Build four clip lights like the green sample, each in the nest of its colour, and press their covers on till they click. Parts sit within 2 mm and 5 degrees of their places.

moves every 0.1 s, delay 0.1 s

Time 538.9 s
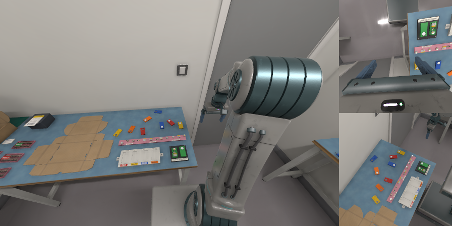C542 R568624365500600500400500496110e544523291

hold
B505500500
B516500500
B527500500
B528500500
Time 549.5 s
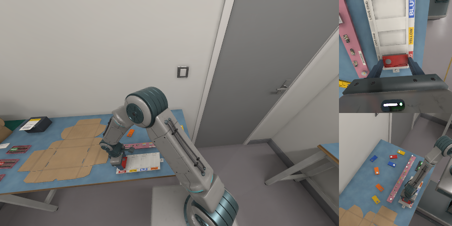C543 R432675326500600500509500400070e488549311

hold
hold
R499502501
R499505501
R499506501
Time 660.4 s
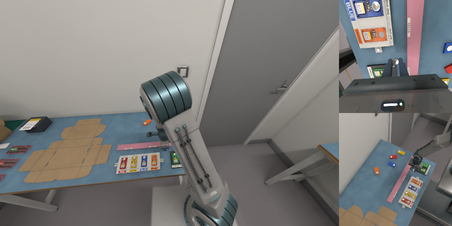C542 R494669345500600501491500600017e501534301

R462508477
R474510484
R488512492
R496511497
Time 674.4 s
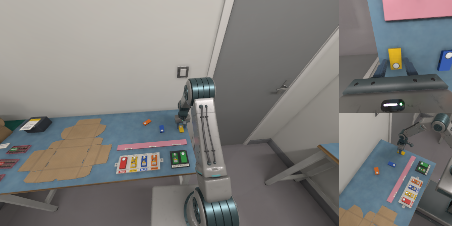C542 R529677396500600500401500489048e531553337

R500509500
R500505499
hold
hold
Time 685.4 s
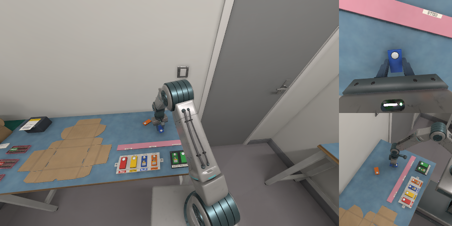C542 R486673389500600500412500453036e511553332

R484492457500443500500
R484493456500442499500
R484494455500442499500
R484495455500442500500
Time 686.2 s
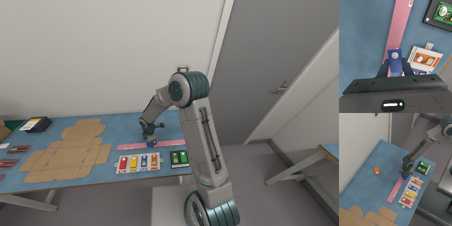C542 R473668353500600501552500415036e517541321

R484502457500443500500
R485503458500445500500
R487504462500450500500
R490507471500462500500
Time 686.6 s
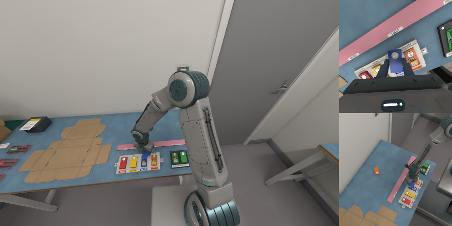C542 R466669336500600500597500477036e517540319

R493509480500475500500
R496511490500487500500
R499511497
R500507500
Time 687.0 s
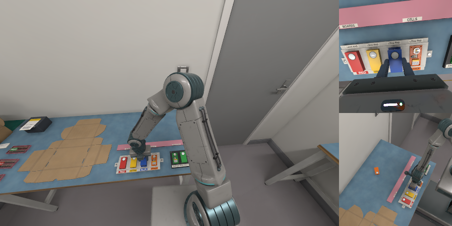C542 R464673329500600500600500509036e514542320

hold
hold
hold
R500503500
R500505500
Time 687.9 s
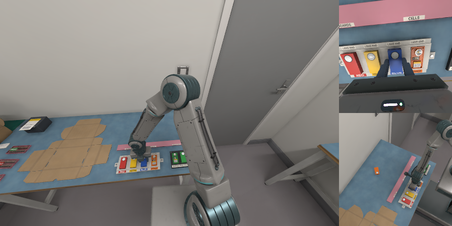C542 R464676329500600500600500509036e512544322

hold
R500502500
R500504500
R500505500
R500507500
R501509500
R501510500
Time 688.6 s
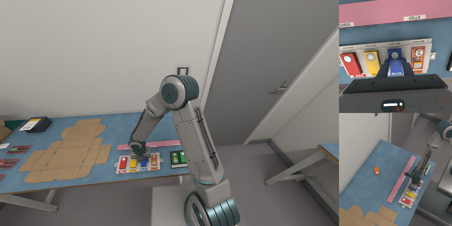C542 R463677329500600501600500509036e511544322

R501510500
hold
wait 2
R501504500
R501500500499500500512
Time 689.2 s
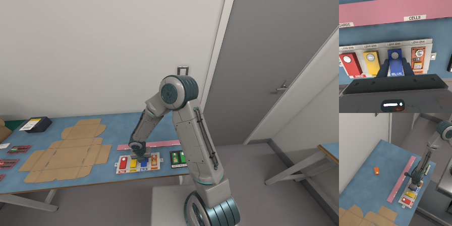C542 R463677330500600501600500509036e511544322

R501499500
hold
hold
hold
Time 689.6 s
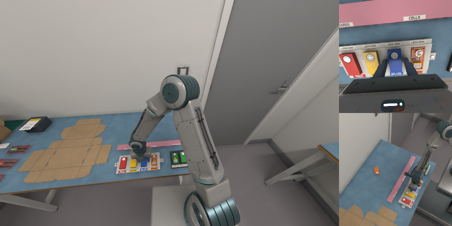C542 R464677329500600500600500509048e512544322

hold
R500494500
R500488502
R499485511500503500500e508494496
R498487524500507500500
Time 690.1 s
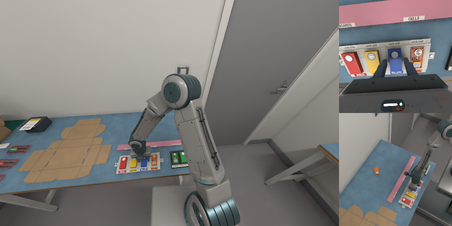C542 R464674330500600500600500509048e513543322

R496490540500512500500
R495492552500515500500
R494494560500518500500
R494496563500518500500
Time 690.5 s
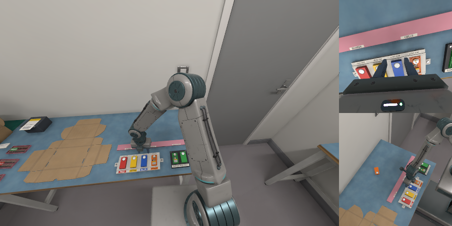C542 R462670344500600500600500494048e517544325

R494498564500519500500
R494499565500519500500
R494500565500519500500
R494501564501518500500
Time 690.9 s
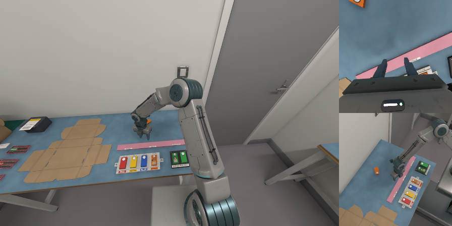C542 R460669370500600499595500468048e517553334

R494503564501518500500
R493504563501518500500
R494505561500518501500
R495507555501516501500
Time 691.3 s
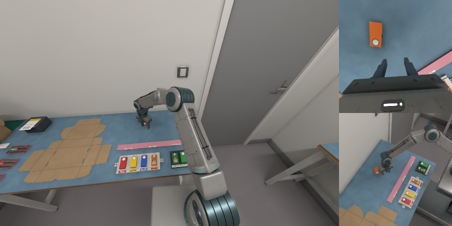C542 R458670396501600499583499445048e513568343

R496509542501512500500
R497512529501508500500
R498512515501504500500
R499510506
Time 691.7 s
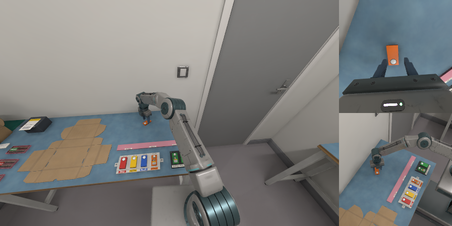C543 R457674415500600499572500430048e507587349

R499506501
hold
hold
hold
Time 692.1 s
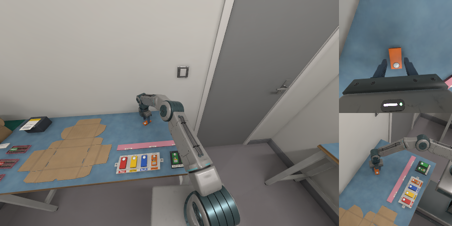C543 R457677416500600500571500430048e507588349

R501505500
R501510500500501500500
R501512500
R500509500
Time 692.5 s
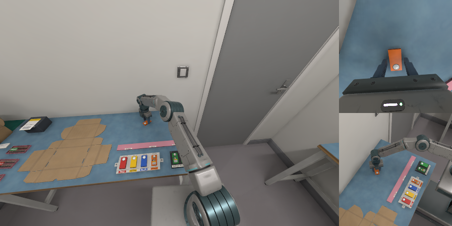C543 R457680416500600500571500429048e506590350

hold
hold
hold
R500500500500500500480
hold
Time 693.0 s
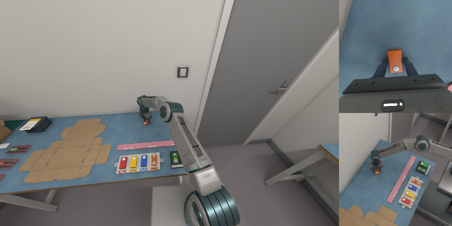C542 R457681416500600500571500429048e506590350

hold
hold
R500500499500500500492
hold
hold
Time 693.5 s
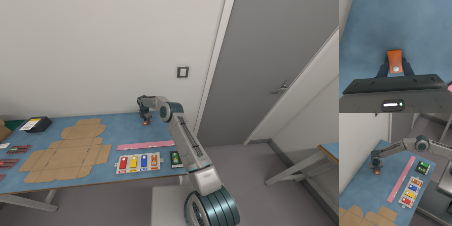C543 R457681416500600500571500429036e506590350

hold
R500494500
R501487498500501500500
R503482489500508500500
R507482477500518500500
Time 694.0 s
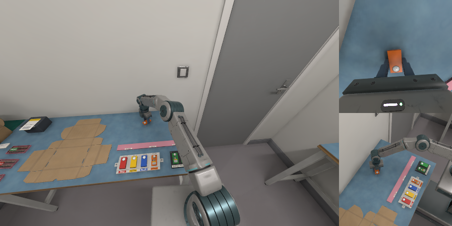C543 R457678415500600500570500428036e507588349

R511483461500530500500
R515486449499539500500
R517489440499545500500
R518491437499548500500
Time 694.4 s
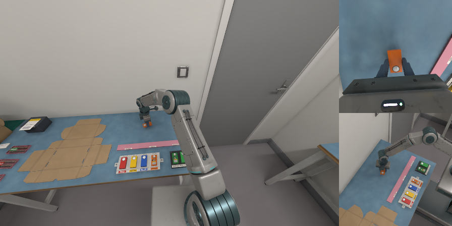C542 R461671398500600500532500405036e510569343

R518493436499549500500
R518495436499549500500
R518497436499549500500
R518497436499549500500
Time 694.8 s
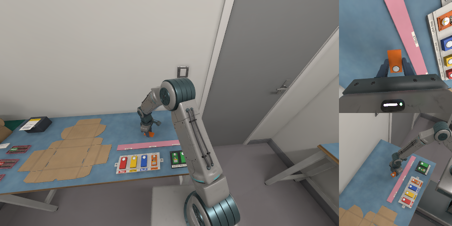C543 R468669372500600501464500407036e510549327

R518499436499549500500
R518501437499549500500
R517503440499546500500
R516504446499542499500
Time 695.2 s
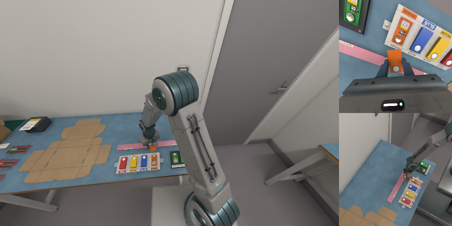C542 R475669347499600501413500451036e507537310

R512507458499533499500
R508510472499522500500
R504511486500511500500
R502511495
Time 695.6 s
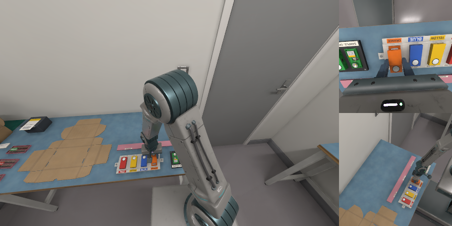C542 R480672331500600500400500491036e504533301

R500507499
hold
hold
R500500500
hold
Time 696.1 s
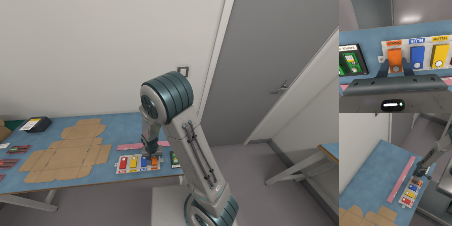C542 R480674330500600500400500492036e502535302

R500503500
R500504500
R500505500
R500504501
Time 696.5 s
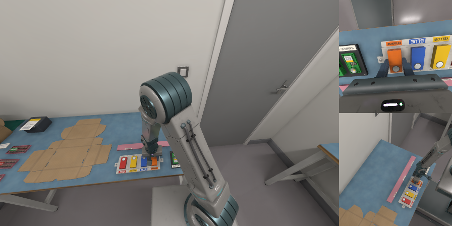C543 R480675330500600500400500492036e501535302

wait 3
R500502500
R500504500
R500505500
R500507500
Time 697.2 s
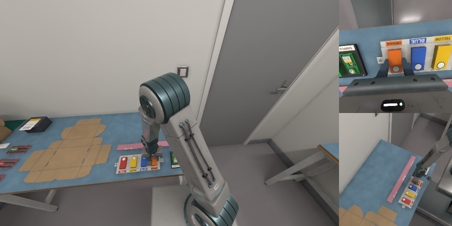C542 R479676331500600500400500492036e500536304

R500509500
R500511500
hold
hold
hold
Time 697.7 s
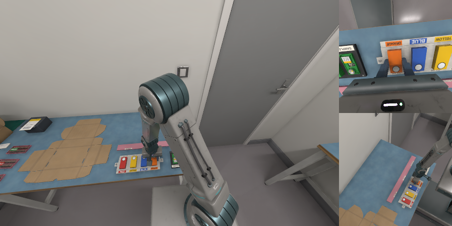C542 R479677331500600501400500492036e500537304

R500504500
R501500499499500500512
R501499499
hold
hold
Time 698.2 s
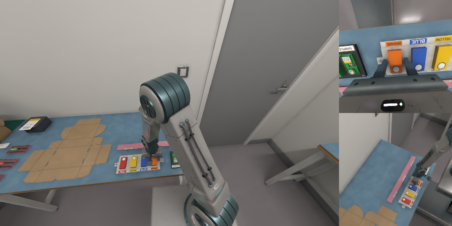C543 R480677330500600500400500492048e501536304

hold
hold
R500491500
R500481500500500500515
R500467500
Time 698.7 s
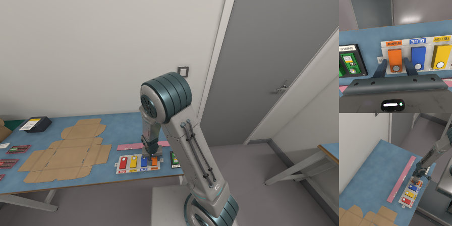C543 R480674330500600500400500492048e501536303

R500458500500500500540
R499452501500500500537
R500453501500500500517
R500460501
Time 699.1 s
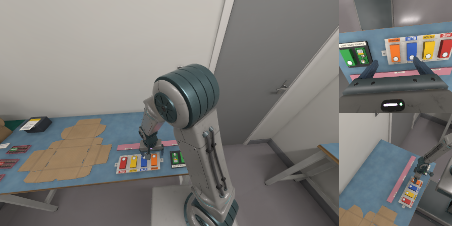C542 R479657331500600500400500492110e510528292

R500470501
R499484500
R499494500
hold
